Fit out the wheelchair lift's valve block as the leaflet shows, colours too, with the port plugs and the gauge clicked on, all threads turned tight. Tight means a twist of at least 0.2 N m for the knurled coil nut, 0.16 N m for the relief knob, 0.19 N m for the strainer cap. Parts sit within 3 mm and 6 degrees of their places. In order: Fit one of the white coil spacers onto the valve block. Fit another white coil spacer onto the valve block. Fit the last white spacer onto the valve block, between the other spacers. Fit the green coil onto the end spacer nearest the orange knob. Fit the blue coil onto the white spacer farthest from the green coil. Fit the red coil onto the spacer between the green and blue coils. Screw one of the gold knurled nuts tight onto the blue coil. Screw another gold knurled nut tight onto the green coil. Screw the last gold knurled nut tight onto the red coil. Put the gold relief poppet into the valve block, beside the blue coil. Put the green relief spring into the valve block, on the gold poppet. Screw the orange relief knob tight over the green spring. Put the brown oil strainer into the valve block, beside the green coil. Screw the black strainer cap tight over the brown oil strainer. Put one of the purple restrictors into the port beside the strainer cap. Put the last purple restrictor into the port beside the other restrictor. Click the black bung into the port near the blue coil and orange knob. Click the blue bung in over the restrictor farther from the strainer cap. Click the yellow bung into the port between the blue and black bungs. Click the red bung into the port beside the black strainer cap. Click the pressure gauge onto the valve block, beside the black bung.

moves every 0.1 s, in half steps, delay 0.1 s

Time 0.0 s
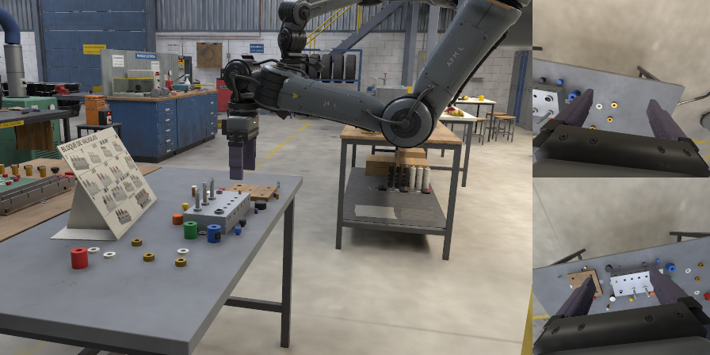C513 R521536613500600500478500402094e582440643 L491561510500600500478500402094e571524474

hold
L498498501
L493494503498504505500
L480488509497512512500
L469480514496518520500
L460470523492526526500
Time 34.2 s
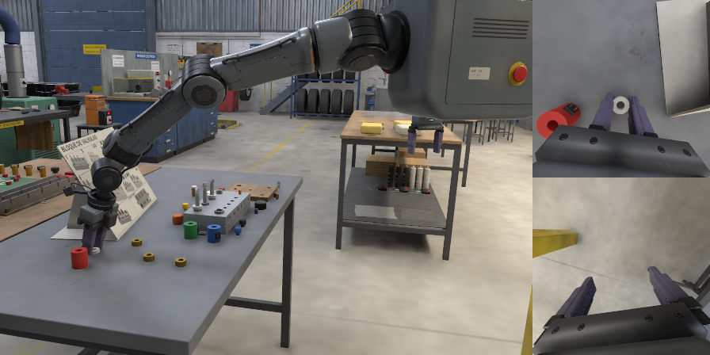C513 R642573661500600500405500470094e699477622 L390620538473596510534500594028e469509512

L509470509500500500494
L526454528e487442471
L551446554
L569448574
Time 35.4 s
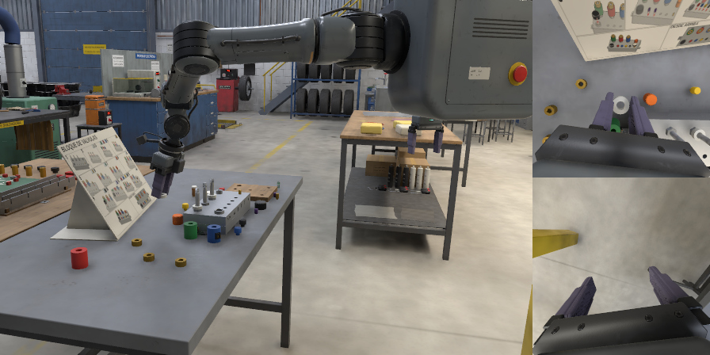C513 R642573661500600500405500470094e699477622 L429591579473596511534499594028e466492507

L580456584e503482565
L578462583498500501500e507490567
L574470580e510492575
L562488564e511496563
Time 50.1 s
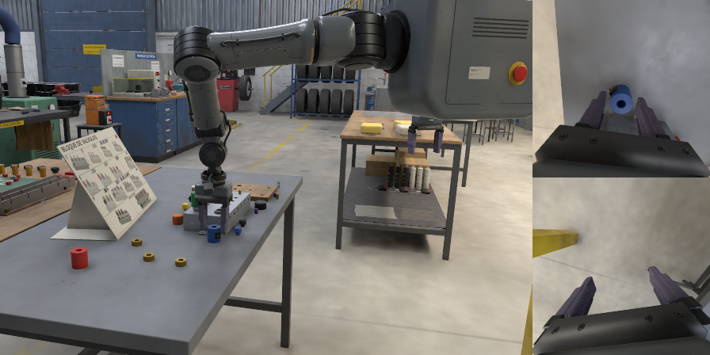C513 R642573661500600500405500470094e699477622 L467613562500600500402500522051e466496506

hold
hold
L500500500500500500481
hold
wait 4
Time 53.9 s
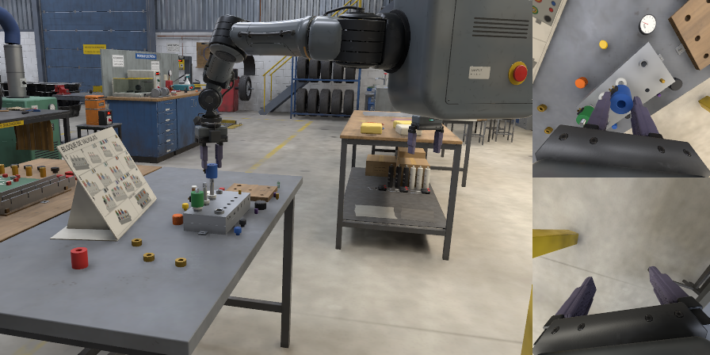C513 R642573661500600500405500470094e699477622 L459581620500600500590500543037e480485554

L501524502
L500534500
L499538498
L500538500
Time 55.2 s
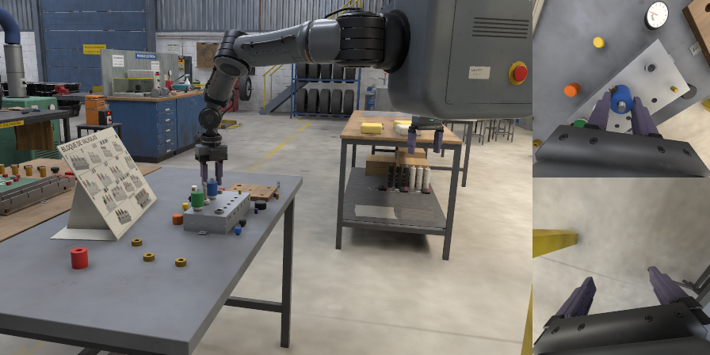C513 R642573661500600500405500470094e699477622 L459596620501600500590500543037e483493558

hold
hold
hold
hold
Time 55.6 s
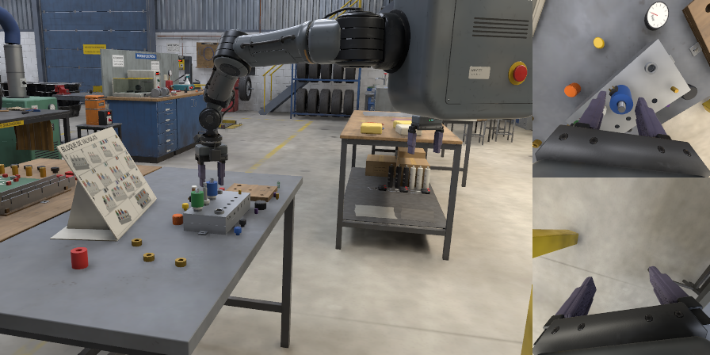C513 R642573661500600500405500470094e699477622 L459596620500600500590500543052e483493557

L500484500
L500458500
L491446489
L477452464503498501500
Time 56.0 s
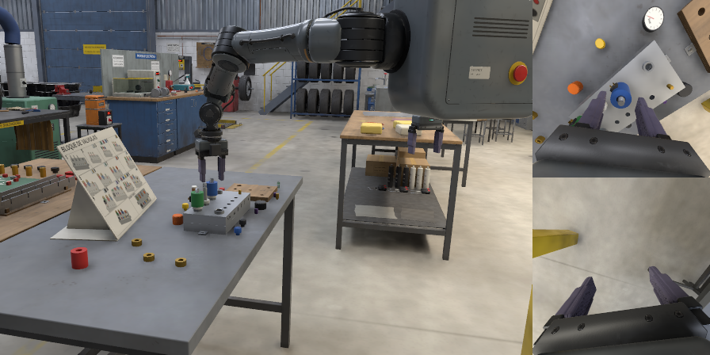C513 R642573661500600500405500470094e699477622 L459590620500600501590500543052e482491556

L461470434505494502500
L442490408505494502500
L434502394506494504500
L430510391508492503500
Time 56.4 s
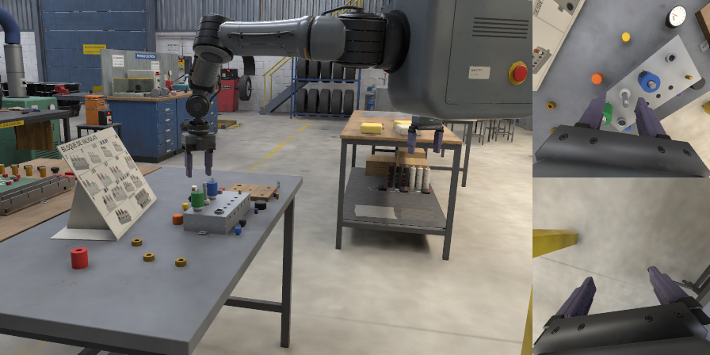C513 R642573661500600500405500470094e699477622 L448585604498600504589500546052e472486540

L431514393508492503500
L432516390506492504500
L432516390507492506500
L430516391507492506500
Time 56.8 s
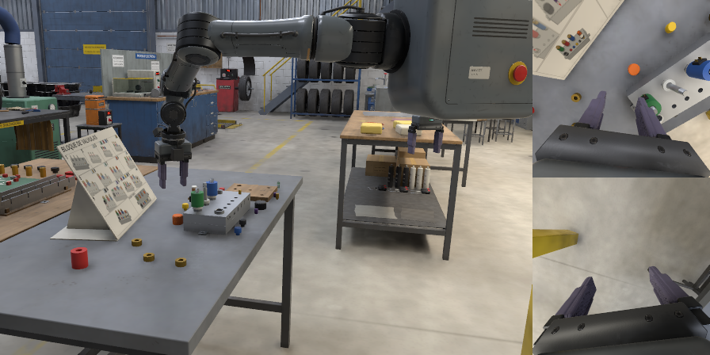C513 R642573661500600500405500470094e699477622 L433588580494599510586500552052e466487516

L430516391508494503500
L431514393509494505500
L430514391507492506500
L430516389507492506500
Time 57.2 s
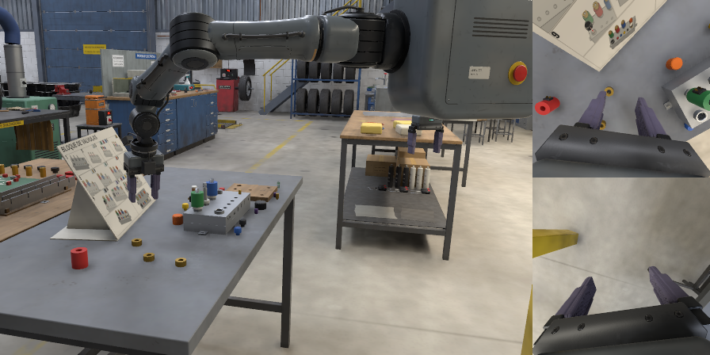C513 R642573661500600500405500470094e699477622 L417591556490598515583500556052e466489496

L430516391507492506500
L430516391507492506500
L431520393507492506500
L434524394507492506500
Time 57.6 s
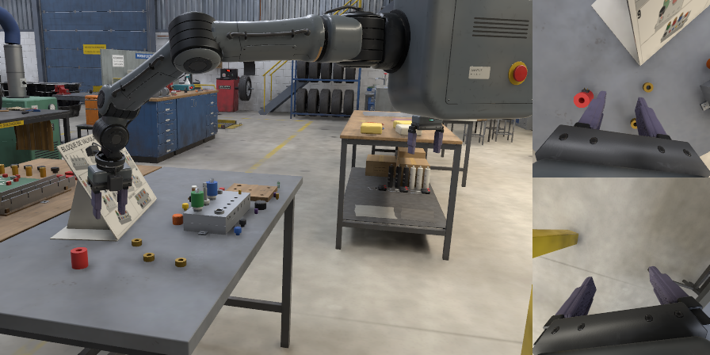C513 R642573661500600500405500470094e699477622 L402595532486597520579499561052e468490485

L445530413505494506500
L463538442504496505500
L481540473
L494536492
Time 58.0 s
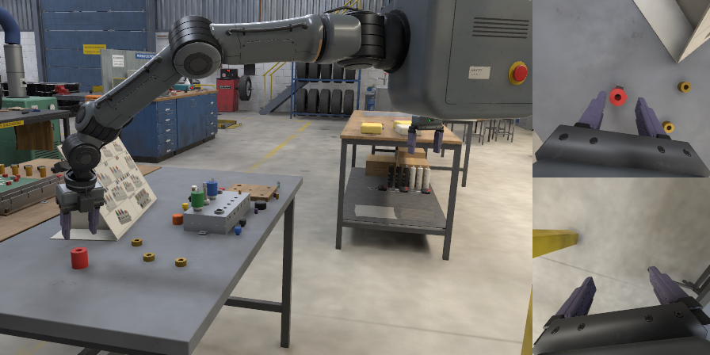C513 R642573661500600500405500470094e699477622 L391602516482596523577499564052e468492487

L499526498
L500514500
hold
hold
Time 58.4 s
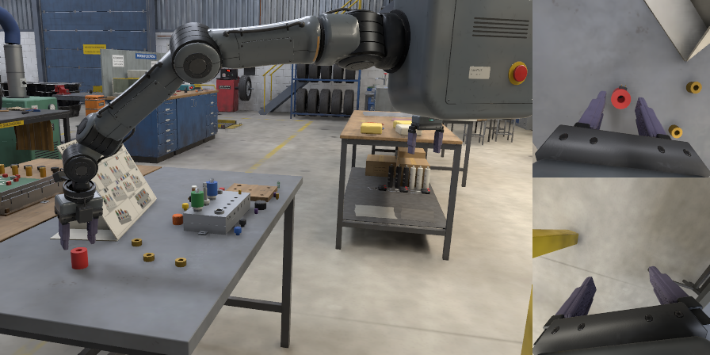C513 R642573661500600500405500470094e699477622 L391607515482596523577500564052e467495491

L500500500
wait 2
L500516500
L500532500
L503532501
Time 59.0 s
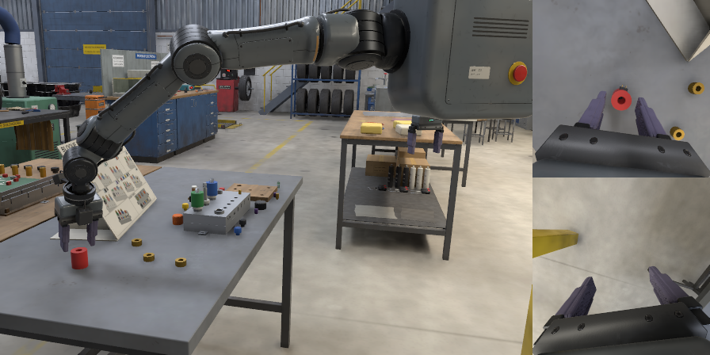C513 R642573661500600500405500470094e699477622 L391609515482596523577500564052e467496492

L502524499
L500512500
L498504501
Le502506495
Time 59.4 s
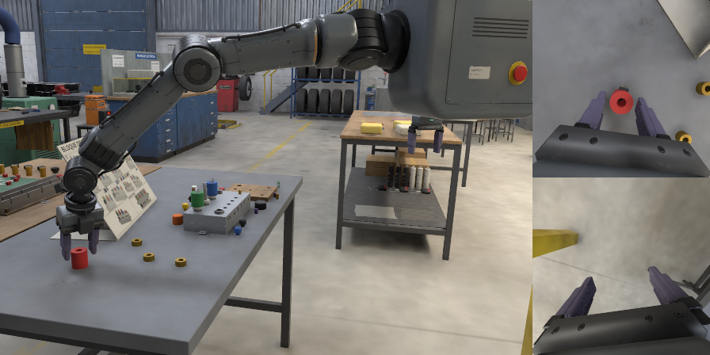C513 R642573661500600500405500470094e699477622 L391614515482596523577500564052e467500495

L500500500
hold
hold
hold
L500500500500500500480
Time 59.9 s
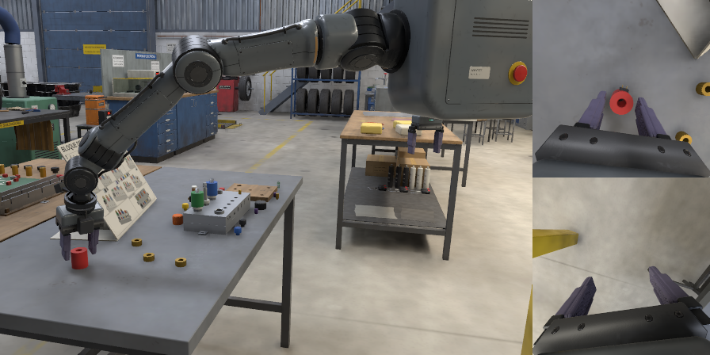C513 R642573661500600500405500470094e699477622 L391614515482596523577500564052e467500494

hold
hold
hold
hold
hold
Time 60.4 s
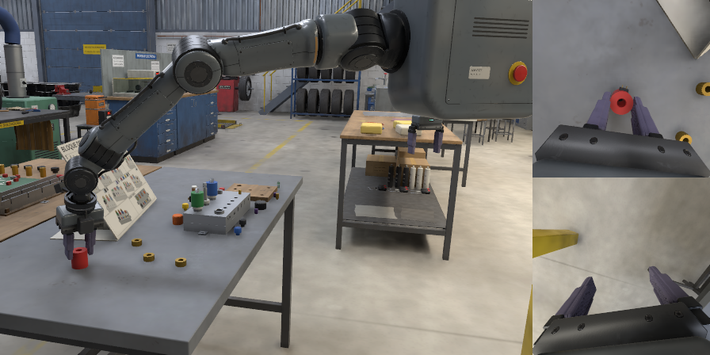C513 R642573661500600500405500470094e699477622 L391614515482596523577500564037e467500494

L508496512500496500500
L521486532500492500500
L537472558500488500500
L554460579500482500500
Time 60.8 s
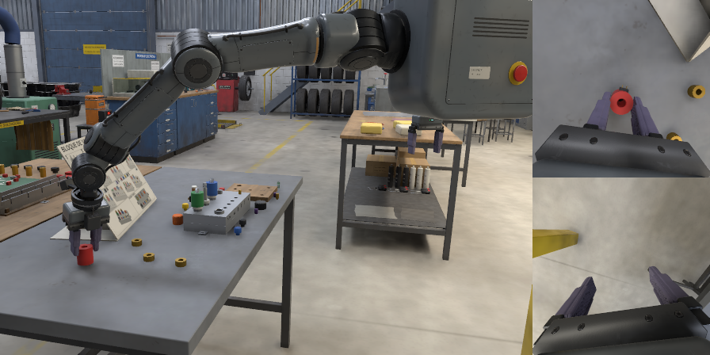C513 R642573661500600500405500470094e699477622 L394612520480596522574500567037e467497493

L564454592500478500500
L567454595500478500500
L566454595499478498500
L566454595501478497500
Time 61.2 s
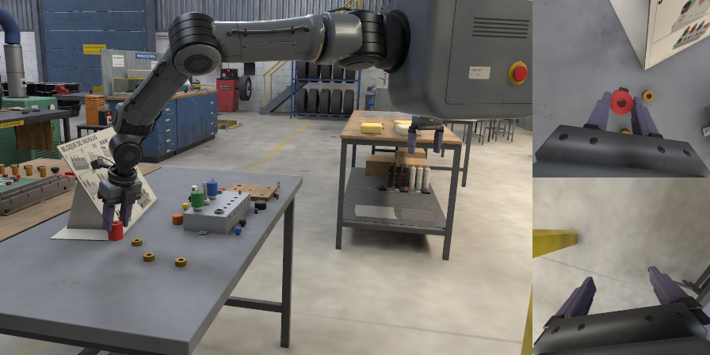C513 R642573661500600500405500470094e699477622 L408602539477596518562501578037e468491485

L566454597502478499500
L566456595500476500500
L566456595500476500500
L566456597500478500500
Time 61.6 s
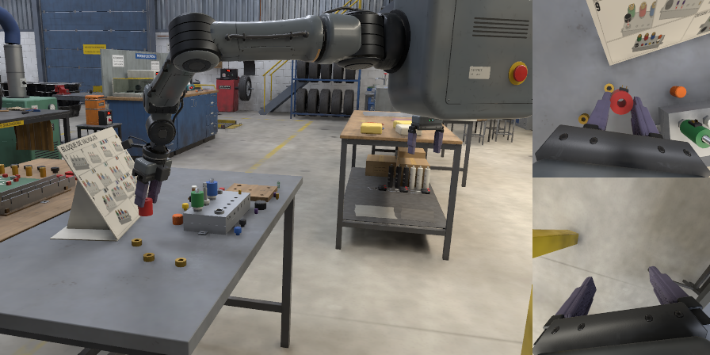C513 R642573661500600500405500470094e699477622 L423592560474596514548500588037e467490489

L566454595499478498500
L566456595499476498500
L566456595500476500500e495492590
L567458595500478500500
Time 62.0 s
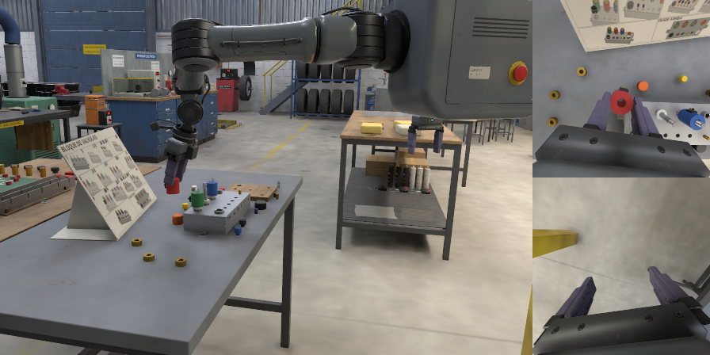C513 R642573661500600500405500470094e699477622 L438582581472596509531500595037e466491503

L565460594500478500500
L562470588500480500500
Re500502500 L551488573500484500500e518490588
L532510547500488500500e516490563
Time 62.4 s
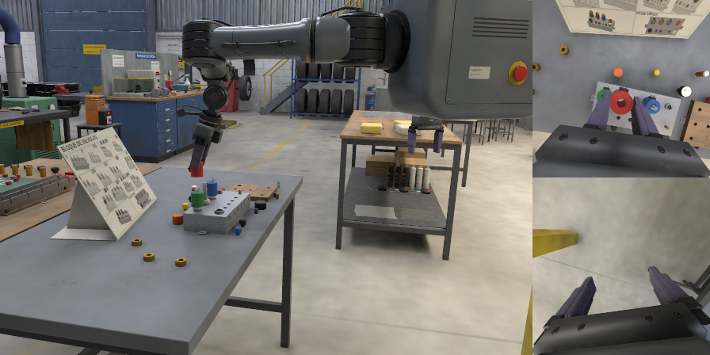C513 R642573661500600500405500470094e699477622 L452575600471596505516499599037e467489524

L514522520
L504528505
L502522499500500500500
L501510502
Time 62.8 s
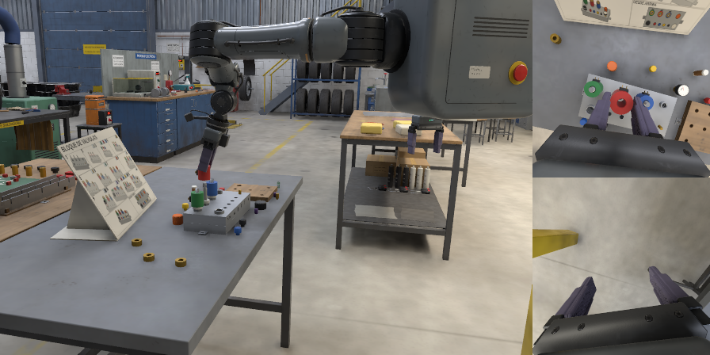C513 R642573661500600500405500470094e699477622 L455580604471596504512500599037e470489533

hold
L500500500
L499500498
hold
hold
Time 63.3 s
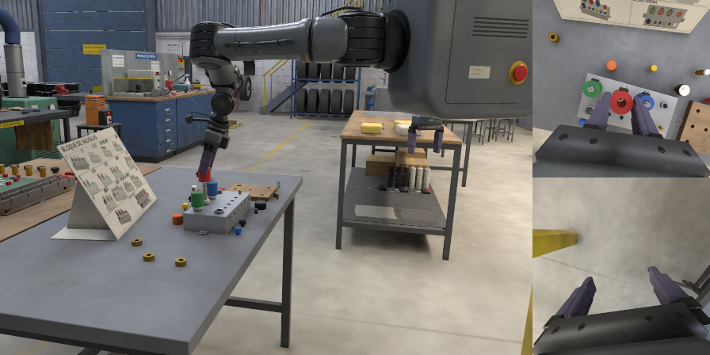C513 R642573661500600500405500470094e699477622 L455581604471596504512500599037e470490534

hold
L500502500
L502506499
L502510499
L500512500
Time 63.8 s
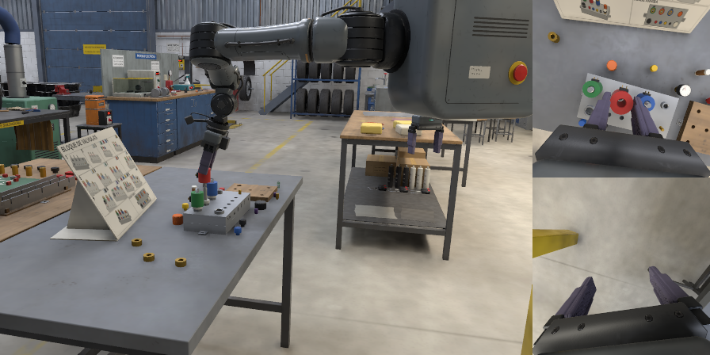C513 R642573661500600500405500470094e699477622 L455581604471596504512500599037e470490534

L498522501
L500532500
L502540499
L500540500
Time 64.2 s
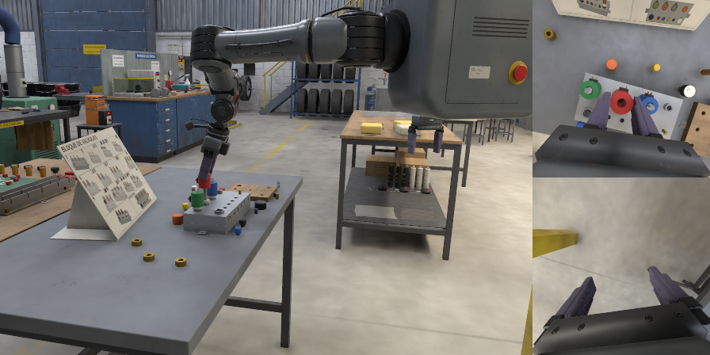C513 R642573661500600500405500470094e699477622 L455586604471596504512500599037e470492535

L500536500
L500528500
L500518500
L498510501
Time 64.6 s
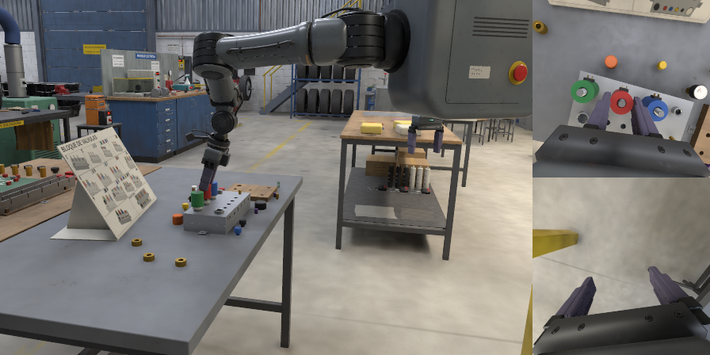C513 R642573661500600500405500470094e699477622 L455595604471596504512500599037e471496536

hold
hold
L500502500500500500510
L500502500500500500508
hold
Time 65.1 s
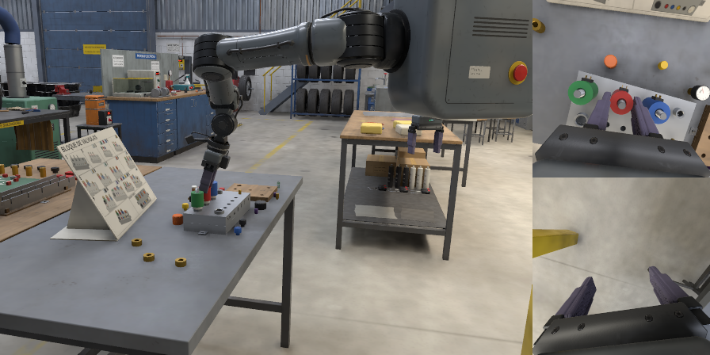C513 R642573661500600500405500470094e699477622 L455596604471596504512500599037e471496537

hold
L500496500
L500470500
L499446498
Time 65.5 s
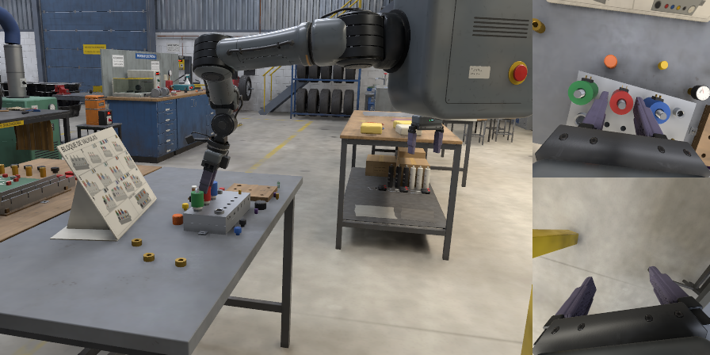C513 R642573661500600500405500470094e699477622 L455595604471596504512500599045e471496537

L491444491499498498500
L484460479498494496500
L463484449499486494500
L444508420499478489500
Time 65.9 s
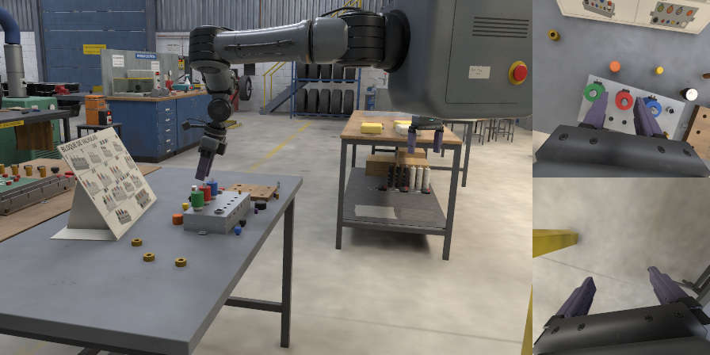C513 R642573661500600500405500470094e699477622 L453585601472596503509500600045e470492532

L429522403500472485500
L426526400501472484500e489498432
L426528400501472484500e493496442
L427530399501470484500
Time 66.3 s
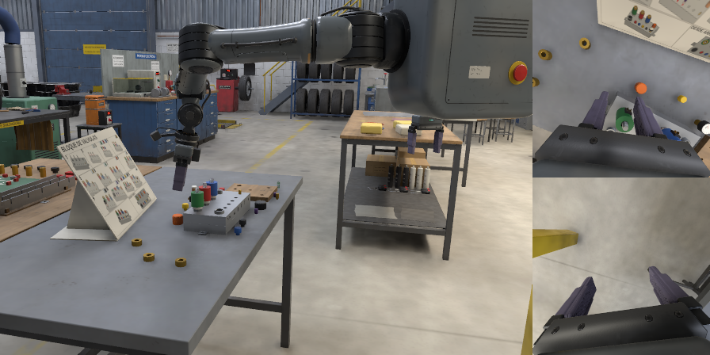C513 R642573661500600500405500470094e699477622 L437589580483599498489500599045e466492518

L427534399504470485500
L429540403505472487500
L438552416505474487500
L450562435504476489500
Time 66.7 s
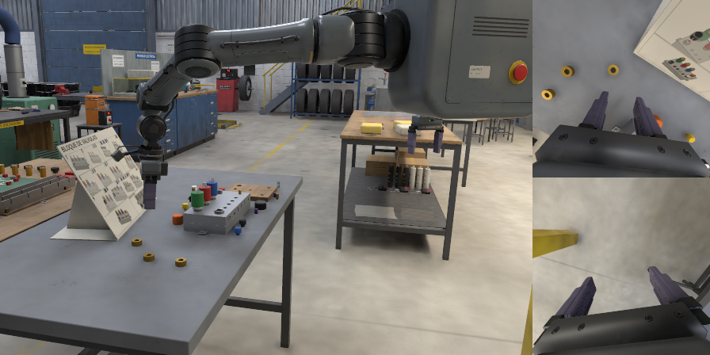C513 R642573661500600500405500470094e699477622 L421598558495600498467500594045e466494509

L473564464504484494500
L491560489501494497500
L500548500
L501536502
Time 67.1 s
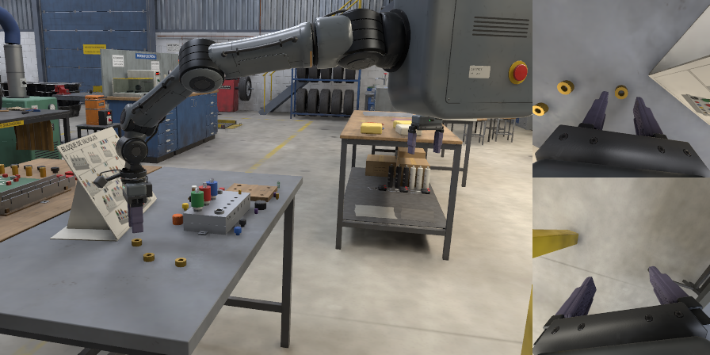C513 R642573661500600500405500470094e699477622 L416611552500600500458500591045e467501514

L499518498
L500506500
hold
hold
hold
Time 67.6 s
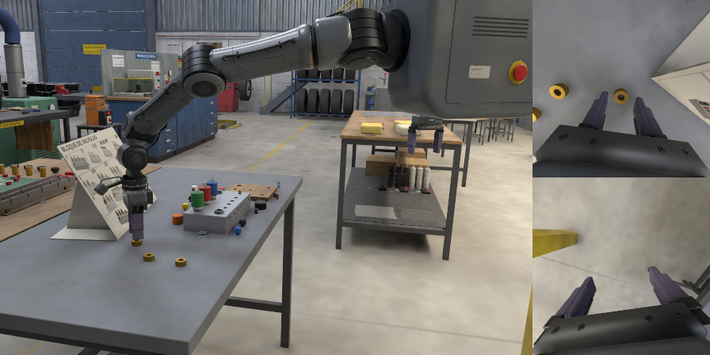C513 R642573661500600500405500470094e699477622 L416615552500600500458500591045e468504517

L499516498500500500495
L498532501
L501530502
L501518502
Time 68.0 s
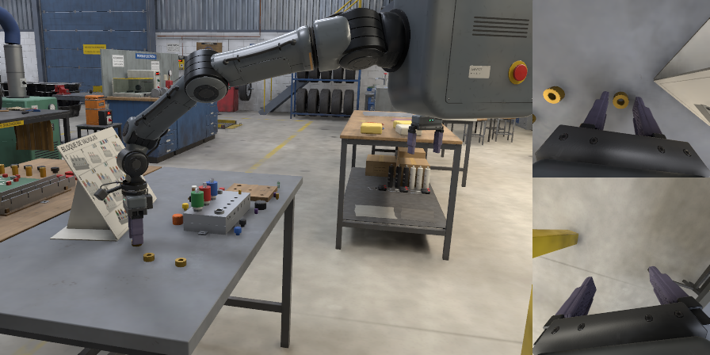C513 R642573661500600500405500470094e699477622 L416619552500600500458500591040e469507519

L497508499
hold
hold
hold
hold
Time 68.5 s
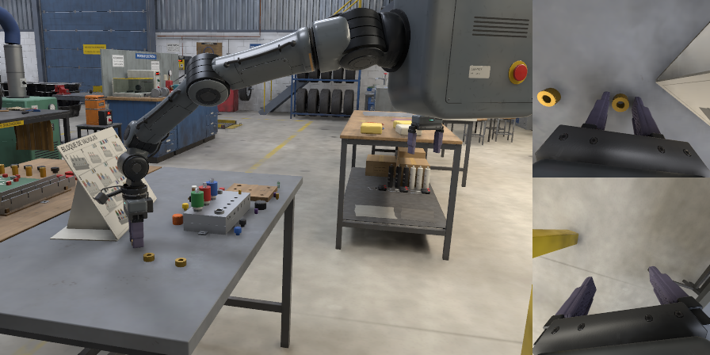C513 R642573661500600500405500470094e699477622 L415621552500600500458500591040e470509521

L500500500500500500475
hold
hold
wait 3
L501486502500492500500
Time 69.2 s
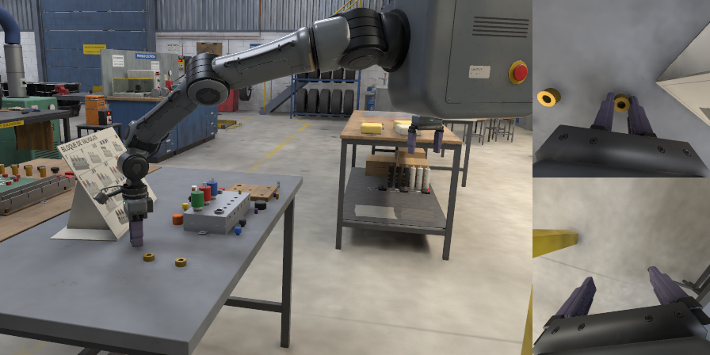C513 R642573661500600500405500470094e699477622 L415621552500600500458500591026e470509521

L505458506500480500500
L514434526500460500500
L531420554500438500500
L550424581500422500500
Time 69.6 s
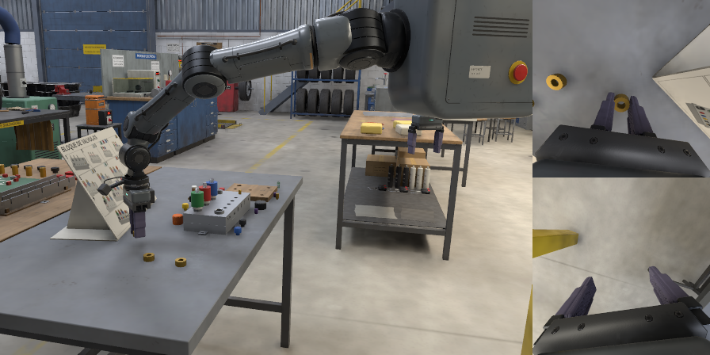C513 R642573661500600500405500470094e699477622 L417613554500600500444500583026e468503516

L558436594500418500500e499474516
L564446601501418497500
L563452605501416497500
L564456602499416498500
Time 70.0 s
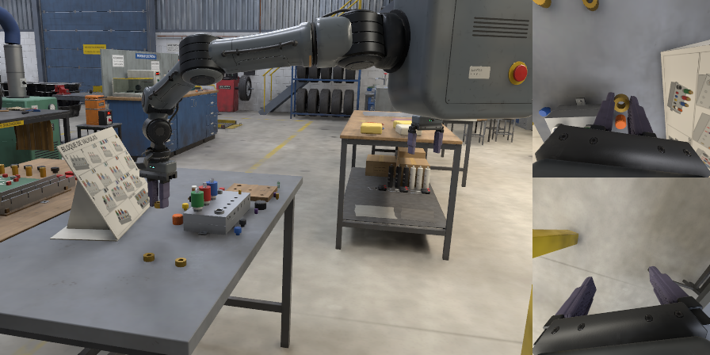C513 R642573661500600500405500470094e699477622 L429598573500600500407499536026e467498518

L565458604500416500500
L564458602500416500500
L564458602499416498500e524490581
L563462603500418500500e528472590
